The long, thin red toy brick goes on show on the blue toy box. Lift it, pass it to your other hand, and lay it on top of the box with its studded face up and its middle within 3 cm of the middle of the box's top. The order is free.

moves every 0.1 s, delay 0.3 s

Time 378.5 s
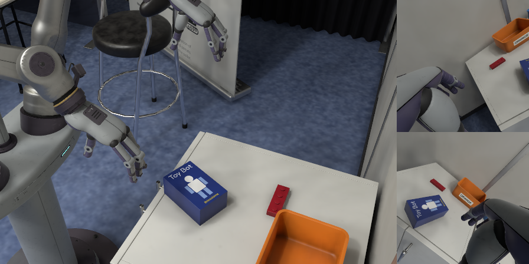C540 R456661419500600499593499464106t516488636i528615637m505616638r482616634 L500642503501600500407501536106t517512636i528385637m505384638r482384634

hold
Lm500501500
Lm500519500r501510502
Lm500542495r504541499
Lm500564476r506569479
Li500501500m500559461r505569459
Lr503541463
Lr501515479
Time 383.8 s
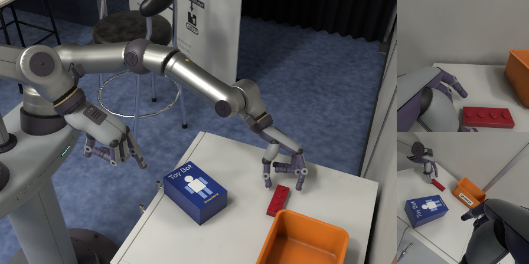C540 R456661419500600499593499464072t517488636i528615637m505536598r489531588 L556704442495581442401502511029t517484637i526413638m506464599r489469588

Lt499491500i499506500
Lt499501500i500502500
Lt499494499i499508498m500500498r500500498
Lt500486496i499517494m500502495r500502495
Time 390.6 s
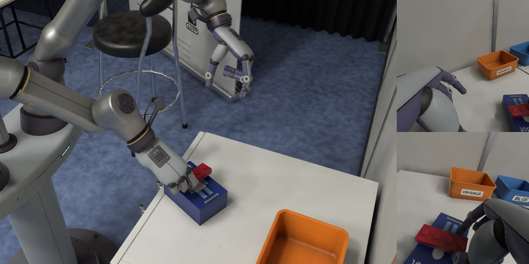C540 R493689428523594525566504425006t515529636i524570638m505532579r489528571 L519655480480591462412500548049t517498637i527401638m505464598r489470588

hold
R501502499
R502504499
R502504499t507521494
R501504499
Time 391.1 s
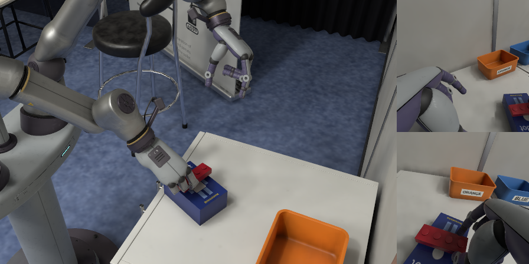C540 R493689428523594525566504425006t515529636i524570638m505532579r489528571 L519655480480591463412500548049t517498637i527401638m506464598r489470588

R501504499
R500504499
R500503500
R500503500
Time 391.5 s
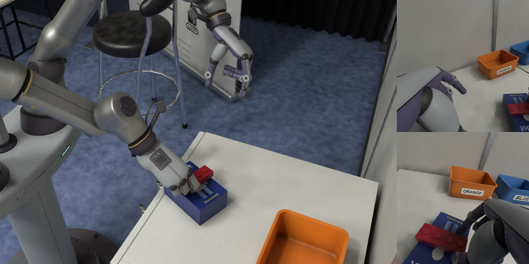C540 R494691427523594525566504425007t516528636i524570638m506532579r489528571 L519655480480591463412500548049t517498637i527401638m505464598r489470588

R500504500
R500504500
R500500500
hold
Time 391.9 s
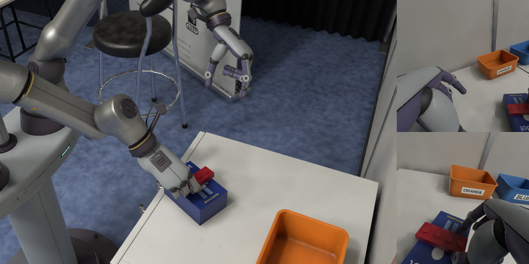C540 R494692427523594525566504425007t517528636i524570638m505532579r489528571 L519655480480591463412500548049t517498637i527401638m506464598r489470588

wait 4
R500501501t503513497i499486495
Rt501502500i500498500
Rt500499500i500501500
R500500500t500498500i500501500
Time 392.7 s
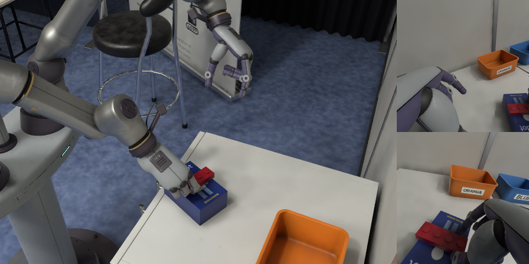C540 R494692427523594525566504425007t517528636i524571638m506532579r489528571 L519655480480591463412500548049t517498637i527401638m505464598r489470588

Rt500498500i500501500
R500498499t500498500i500502500
R498492498t500493500i501509500m500501506r500500505
R496485496t500488500i502515500m500502510r500501510
R492477494499499500500t500484500i502517500m500502510r500501510
R487470491t500482500i502517500m500503510r500502510
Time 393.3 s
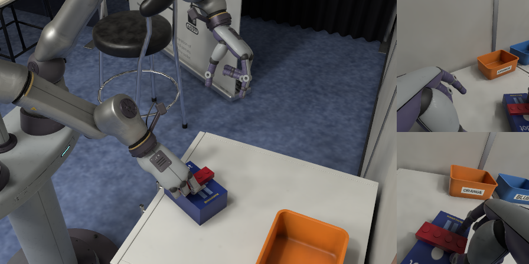C540 R494692427523594525566504425012t517525636i525574638m505532579r489528571 L519655480480591463412500548049t517498637i527401638m506464598r489470588

R479465489498497501500t500488500m500502509r500502508
R473464488497495502500m500502508r500501506
R469466488496494502500i500502500
R468469488496494503500i500501500r500500502
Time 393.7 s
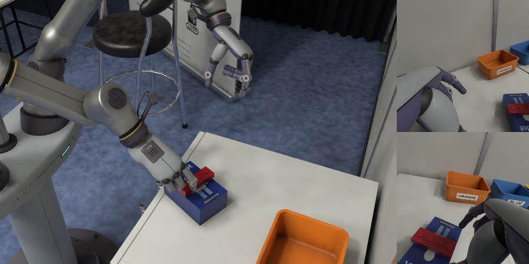C540 R489681424523594525567503426042t517506637i526595638m505535592r489529583 L519655480480591463412500548049t517498637i527401638m506464598r489470588

R470473490496495503500
R475478492497496502500
R482484494498497502500
R489489496499497502500
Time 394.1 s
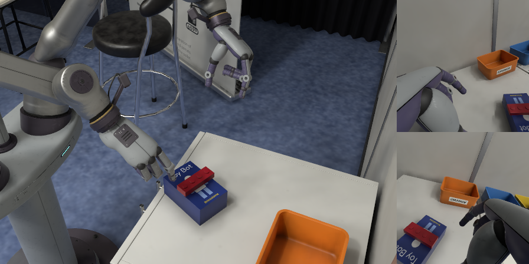C540 R476666419518596521573501432049t517503636i527599638m506536598r489530588 L519655480480591463412500548049t517498637i527401638m506464598r489470588

R495494498499498501500
R498498499
hold
hold
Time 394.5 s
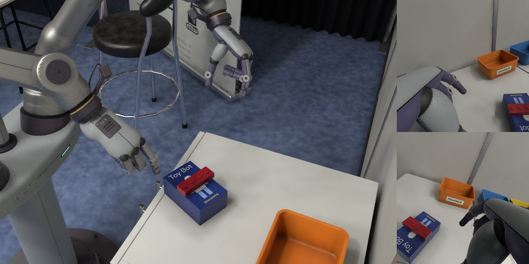C540 R468660416515597519576501435049t517502636i527599638m505536598r489530588 L519655480480591463412500548049t517498637i527401638m506464598r489470588

hold
hold
hold
hold
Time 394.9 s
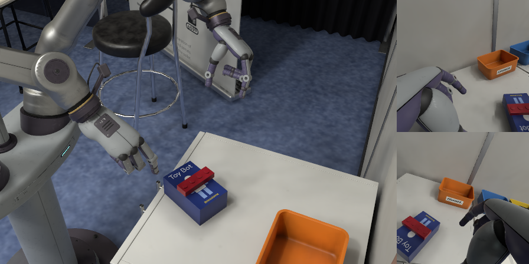C540 R468660416515597519576501435049t517502636i527599638m506536598r489530588 L519655480480591463412500548049t517498637i527401638m506464598r489470588

hold
hold
hold
hold
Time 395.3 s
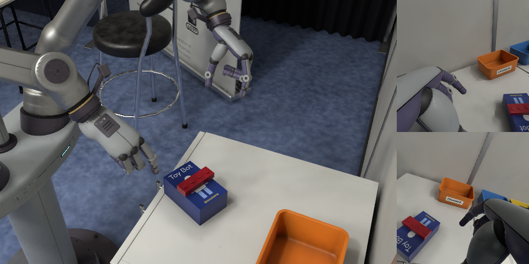C540 R468660416515597519576501435049t517502636i527599638m506536598r489530588 L519655480480591463412500548049t517498637i527401638m506464598r489470588

done
